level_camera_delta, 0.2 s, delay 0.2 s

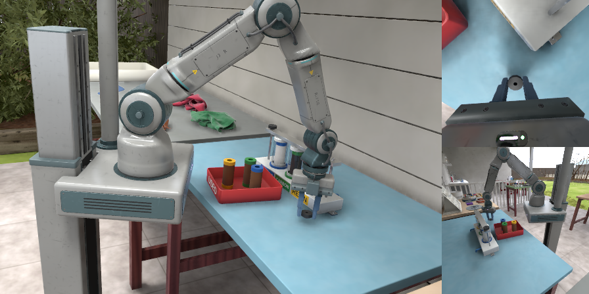R 286 523 951, -1 100 0, 98 1 -20, 31. Base. Camera 557, 3 34 94, 100 -7 0

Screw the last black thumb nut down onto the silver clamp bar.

R502440502501467501495
